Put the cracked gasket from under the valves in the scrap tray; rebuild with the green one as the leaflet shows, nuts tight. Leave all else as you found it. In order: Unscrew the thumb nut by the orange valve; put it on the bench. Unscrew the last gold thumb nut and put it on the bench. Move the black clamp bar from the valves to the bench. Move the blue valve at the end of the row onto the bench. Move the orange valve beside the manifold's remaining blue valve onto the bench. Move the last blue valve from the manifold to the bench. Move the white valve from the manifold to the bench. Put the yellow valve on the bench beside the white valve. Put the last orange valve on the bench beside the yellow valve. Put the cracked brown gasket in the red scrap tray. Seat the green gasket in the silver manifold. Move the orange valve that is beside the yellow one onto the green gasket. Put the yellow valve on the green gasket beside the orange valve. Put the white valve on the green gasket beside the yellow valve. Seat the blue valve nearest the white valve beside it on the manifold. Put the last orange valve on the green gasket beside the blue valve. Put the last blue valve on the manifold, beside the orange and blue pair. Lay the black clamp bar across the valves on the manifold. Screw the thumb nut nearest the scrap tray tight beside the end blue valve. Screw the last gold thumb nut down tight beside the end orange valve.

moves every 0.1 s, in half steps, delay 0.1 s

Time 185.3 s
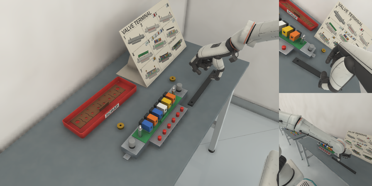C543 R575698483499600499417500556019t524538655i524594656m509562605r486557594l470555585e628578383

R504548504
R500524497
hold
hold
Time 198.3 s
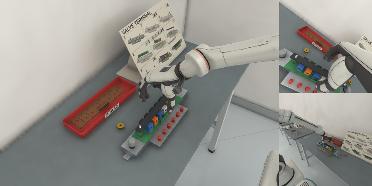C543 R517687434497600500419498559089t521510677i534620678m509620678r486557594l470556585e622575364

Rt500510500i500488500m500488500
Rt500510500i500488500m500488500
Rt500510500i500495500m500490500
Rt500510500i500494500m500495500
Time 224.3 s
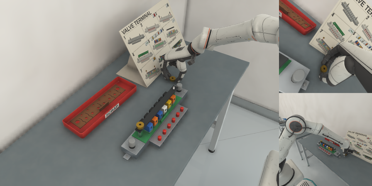C543 R541711500500600500418500557031t521540676i534591678m509593678r486557594l470555584e611594405

Rt500504500i500494500m500496500
Ri500494499m500496500
Rt500499500i500499499m500496500
Rm500496500
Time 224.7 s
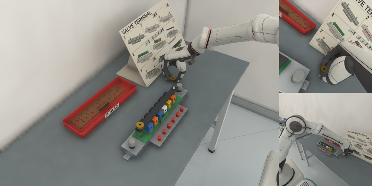C543 R541711500500600500418500557023t521542677i534585679m509588678r486557594l470555584e611594405

Rt501504499i499497499m500500499
Rt501510498i499494499m500499499r500500497l500501497
Ri499495499r500500496l501501496
R501494499t501509498m500498499r500500496
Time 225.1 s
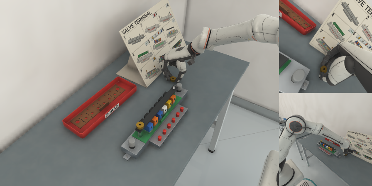C543 R541711499500600500418500557022t521542676i534584678m509587677r486557593l470555584e611594405

R501476499t501509498i499495499m500497499r500500496l501501496
R501452499500496500500r500500496
R500422497500480500500t501510498m500496499r500501496l500501497
R500402494500464500500i499493498r500501496l500501497
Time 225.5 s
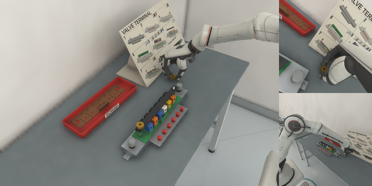C543 R541706499500600500417500556021t521544676i534584678m509587678r486557587l470557578e612592404

R501400486500450500500t502511497m500495498r500501496l500501497
R500412470497438500500t502512497r499501496l500501497
R498444450497430500500r499501496l500501497
R496472436497428500500
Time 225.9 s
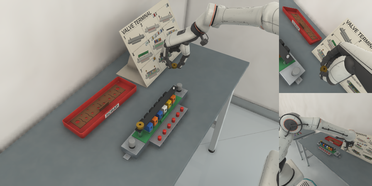C543 R541687496500600501403500523020t521544676i534584678m509587678r486558583l470558575e614591403

R496490428497428500500i498493497r500502498
R496496425496428498500
R495500423496426498500
R493500425496428498500
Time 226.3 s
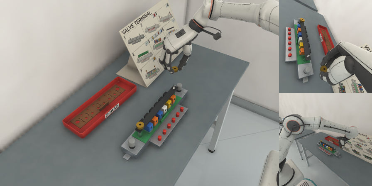C543 R540683482500600502405500469020t521544676i534584678m509587678r486560580l469559573e612593405

R494500426494432497500
R494500429494436497500
R495506447494452497500
R498512469496472498500
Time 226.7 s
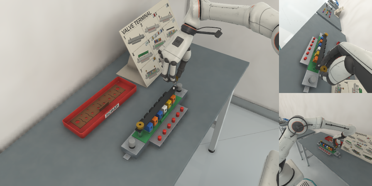C543 R538683466499600502433501426020t521544676i533584678m509587678r486560580l469559573e607595405

R499510484496486498500
hold
R501500499
hold
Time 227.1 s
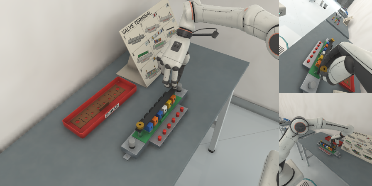C543 R538685462500600500443500418020t521544676i534584678m509587678r486560580l469559573e605597406

hold
hold
R500504497
R499510496
R499512496
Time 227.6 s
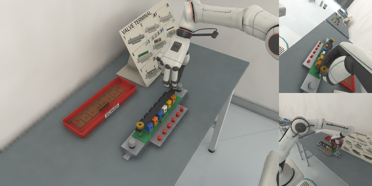C543 R538686462500600500443500418020t521544676i533584678m509587678r486560580l469559573e604597406

R500508497
R501504499
hold
hold
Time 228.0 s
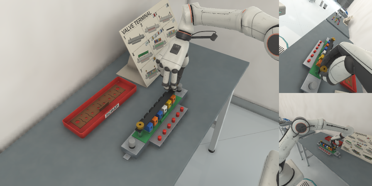C543 R537688462500600500443500418020t521544676i533584678m509587677r486560580l469559573e604598407

R501498499500522500500
R501498499500548500500
R503498497501568501500
R501496499501580501500
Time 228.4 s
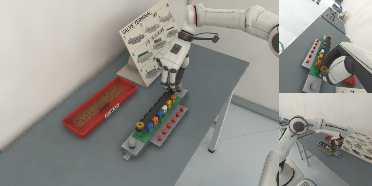C543 R537688462501600499430500429020t520544676i533584678m509587677r486560580l469559573e607595404

R501496499501584501500t504512497i499493498r499501499
R504494499503584503500
R504494499504572502500
R503494497504554502500
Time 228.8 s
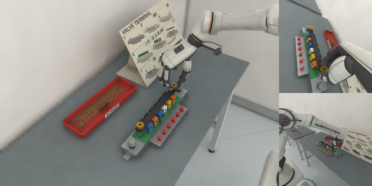C543 R537688462501600498402501482020t521544676i534584678m509587678r485561580l469559573e615584391

R503494497504530502500
hold
hold
R503496500501500501500t502507498i499494498m500495498
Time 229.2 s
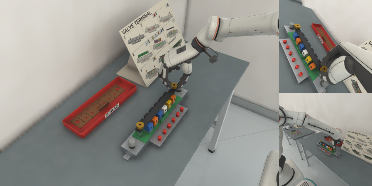C543 R537688462500600499400500508020t521545676i534584678m509588678r485561579l469559573e618580384

Rt501502499i500498499m500498499
Rt500499500i500501500m500501500
Rt500499500i500501500m500501500
Rt500498500i499502500m500502500
R501496499t500498500i500502500m500502500
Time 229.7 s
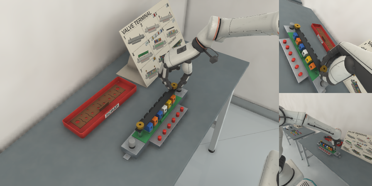C543 R538688462500600500400500508023t521544676i535586678m509590678r485561579l469559573e619580384

Rt500494500i500507500m500506500r500499502l500499502
Rt500496501i500509500m500504500r501496504l501498505
Ri499506500r500497508l500498504
Rt500499500r500499505l501498508
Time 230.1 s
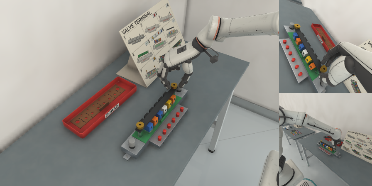C543 R538687462500600500400500508035t521539677i534594678m509595678r486558583l469557576e619580383

R497498497r500500504
R481500482r500500503l501499506
R460502469r500500503
R449502477r500500503
